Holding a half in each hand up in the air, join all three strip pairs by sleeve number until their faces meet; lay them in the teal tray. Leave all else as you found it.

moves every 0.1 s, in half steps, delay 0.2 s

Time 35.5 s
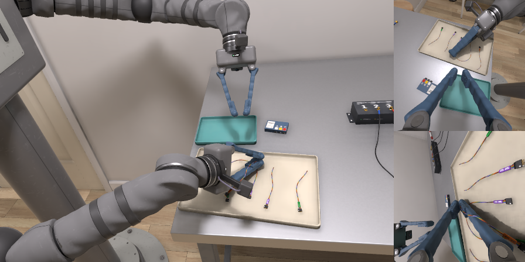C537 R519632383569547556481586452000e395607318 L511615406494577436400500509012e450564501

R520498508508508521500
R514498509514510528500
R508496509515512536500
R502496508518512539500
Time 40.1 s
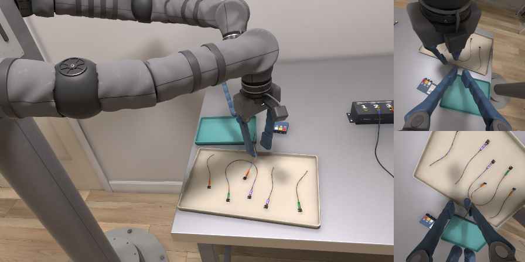C537 R519630388500600500411500454026e442554357 L511615406494577436400500509012e450564501

hold
hold
hold
hold
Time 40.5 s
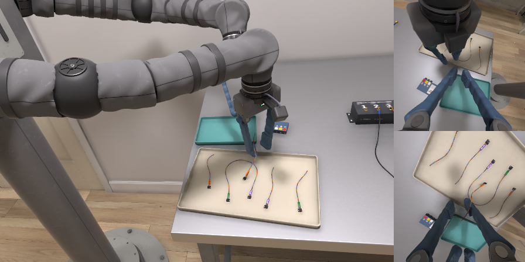C537 R519630388500600500411500454026e442554357 L511615406494577436400500509012e450564501

R496500501500486500500 L500504522500500500504
R490502500500470500500 L501510545
R486502501500458500500 L502514563
R486502501500456500500 L502514563
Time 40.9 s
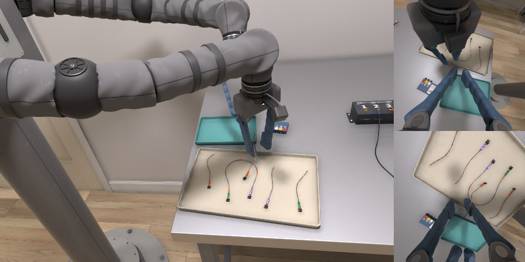C537 R519630388500600500412500452026e442554357 L511615406494577436400500509012e450564501

R485500499500456500500 L501510545
R485500499500454500500
R484500499500454502500
R485502499500454502500 L500500502
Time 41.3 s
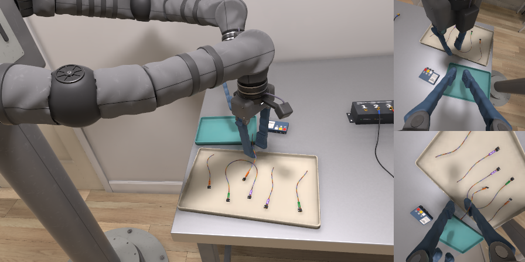C537 R517630388500600500426500432026e442555352 L511617416494577436400500509016e448564507

R484502499500454502500
R485502499500456500500
R485500497500456500500
R485500497500454500500
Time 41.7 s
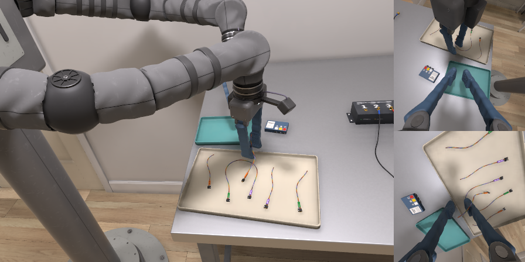C537 R514631388500600500447500415026e442555348 L511617417494577436400500509016e448564508

R485500495500454500500
R485502495500454500500
R483502495500456502500
R485500495500456502500
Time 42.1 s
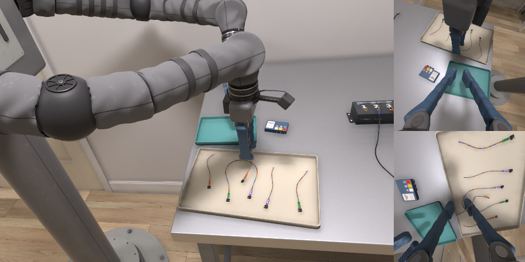C537 R512631388500600500471500404026e442555343 L511617417494577436400500509016e448564508

R485500495500454502500
R485500495500454500500e495504476
R484500493500454500500
R485500495502458500500
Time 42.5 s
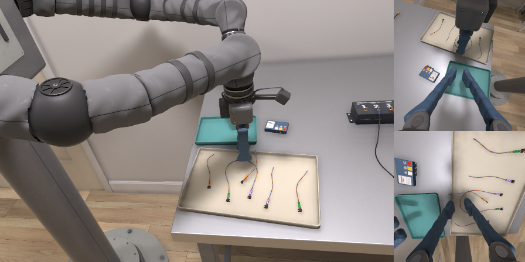C537 R509631387500600500497500400026e441554340 L511617417494577436400500509016e448564508

R489500496500470500500
hold
hold
hold
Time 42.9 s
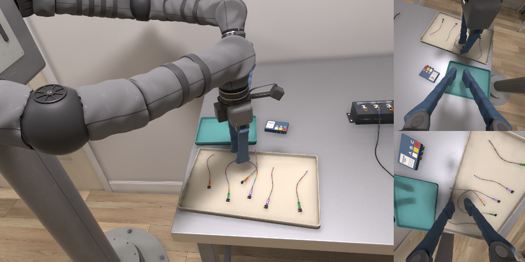C537 R507631386500600500521500402026e440555336 L511617417494577436400500509016e448564508

hold
R500500500
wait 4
R497496496505510505500 L503500493
R496492493508520509500 L503500485
R494488489513530512500 L505500473e506508476
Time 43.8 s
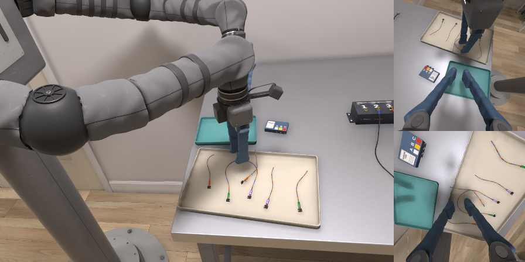C537 R506631386500600500523499403026e440554336 L511617417494577436400500509016e448564508

R491484487513536514500 L506502466500500500497
R491482485515540515500 L506502460
R493482483515542515500 L507506462
R491484485515542515500 L505506462
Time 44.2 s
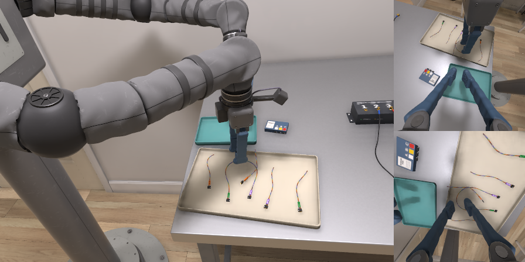C537 R505629385495600506509506401026e440555334 L512617413494577436400500509016e449565505

R491484485515542515500 L506508468498498498500
R491484485516542517500 L504508471
R493484483515542515500 L503510473
R493484483515542515500 L503510473
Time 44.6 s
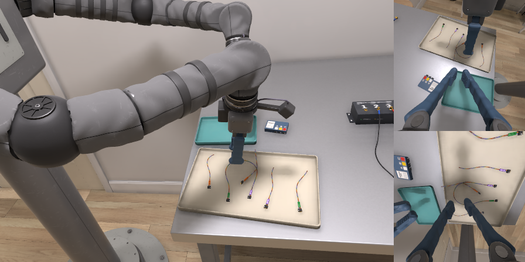C537 R504626382488598518481515403026e438556329 L513618407494576436400500509013e450566499

R492486481515542515500 L503512475500498500500
R493488483518540517500 L503512475
R492488481518542517500 L503512475
R492490481515542515500 L503512473498498500500
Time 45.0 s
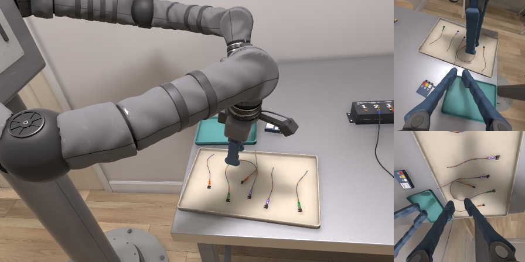C537 R503624379486595528459520411026e437557325 L513620403495576435400500508013e451567496

R492492479515542515500 L503510475
R494492481515540515500 L503510475
R494490479515542515500 L503510475
R494490479515542515500 L505512475500498500500
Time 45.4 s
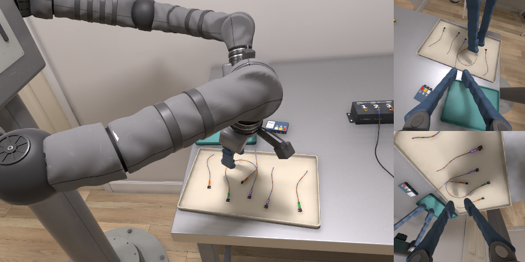C537 R501622376485590540437523426026e433560319 L514622398495576435400500507013e451568492

R494490481515542515500 L503510475
R494492479517542515500 L503510475
R494492479517540515500e463536469 L503510475
R494492479517540515500 L503510473498498500500
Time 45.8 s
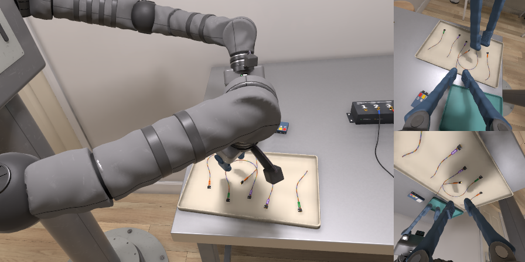C537 R500620372489585552418522448026e427566311 L515624394495576435400500507013e452569487

R496492478516542517500 L503512475
R494492479516542517500 L503512475
R494492479515542515500 L503512475
R494492479515542515500 L503510475500498498500
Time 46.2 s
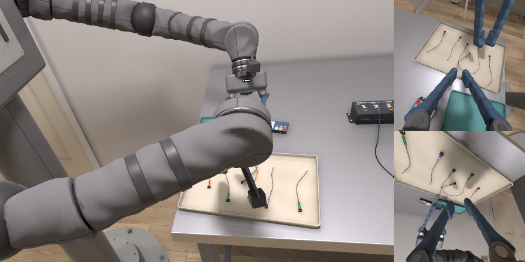C537 R500619369495579561407518468026e423570307 L515625390496575434400499506013e452569484

R496490478515542515500 L503510475
R496490478517542515500 L503510475
R495492476517540515500 L503512475498498500500
R496492478515538515500 L503510475
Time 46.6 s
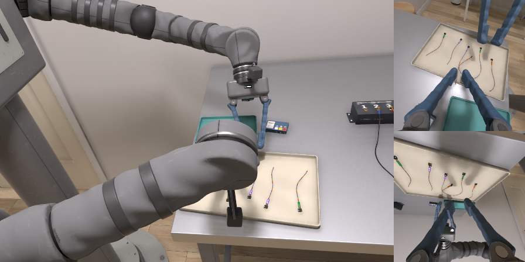C537 R499617365503574568401511493026e415576301 L515627386496575434400500505013e452570480

R497492482513534514500 L504510477
R498496488 L503506483
R499498494505512503500
R500500498
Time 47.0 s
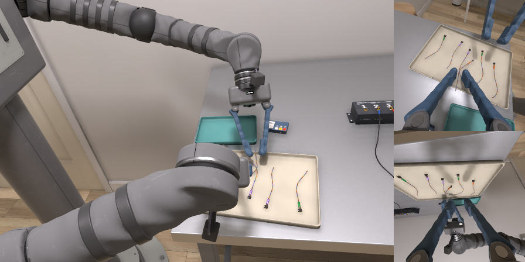C537 R498616362513568572401502516026e408580298 L516629382497574433400500505013e452570475

hold
hold
R500500500
hold
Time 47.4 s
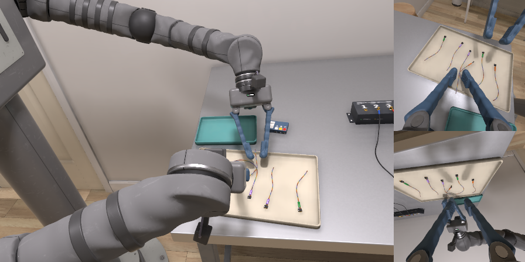C537 R498616361516567573402500522026e406582297 L516629380497574433400500504013e452570474

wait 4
L500508500
L500514498
L499520496
L499520494
hold
L500508498
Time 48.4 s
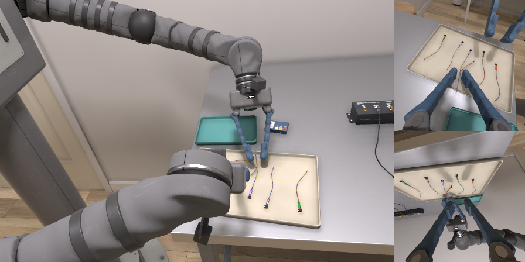C537 R498616361516567573402500522026e406582297 L516631380497574433400500504013e452571473

hold
hold
L500500500500500500487
hold
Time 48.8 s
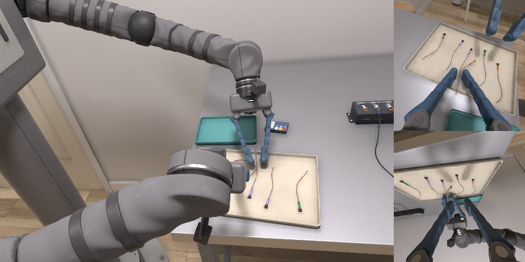C537 R498616361516567573402500521026e406582297 L516633380497574433400500504013e452572472

hold
hold
hold
hold
hold
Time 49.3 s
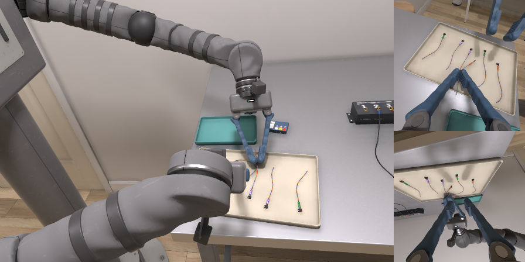C537 R498616361516567573402500521026e406582297 L516633380497574433400500504000e452572472

hold
R503498505502496502500 L500482500
R506496511503494504500 L500462500502498500500
R510494520505488505500 L498432500506492501500
R511492526507486505500 L494412501513486502500
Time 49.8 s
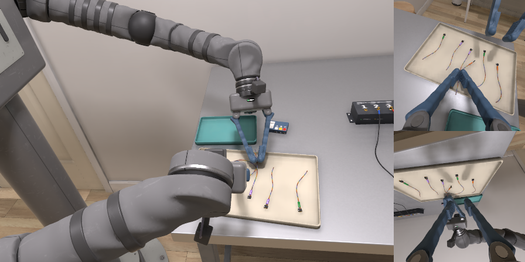C537 R498615362514566573402499520026e407581297 L516631380497574433400500504000e452571473

R514490530507484507500 L488396502516480501500
R512490532507482507500 L478394502519476502500e518444539
R511494535508482509500 L456404507521474502500e514448542
R507498535510482508500 L438420506521474502500
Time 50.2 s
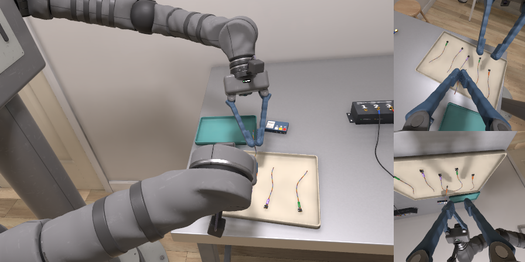C537 R500614366507564576401496512026e412579301 L515617380502579438400500496000e454565478

R503500534509484506500 L428440506517478503500
R500502529507486505500 L434458507515482503500
R498502519 L454476505
hold
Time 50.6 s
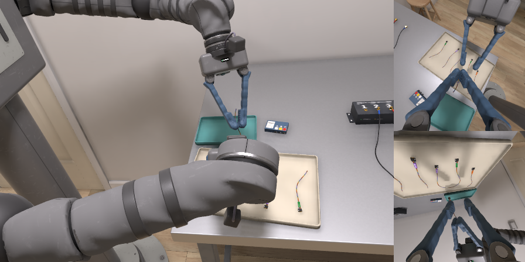C537 R501614371496560580400491502026e420576308 L505604381510585448402500481000e456557485

hold
L500500500500500500500
hold
hold
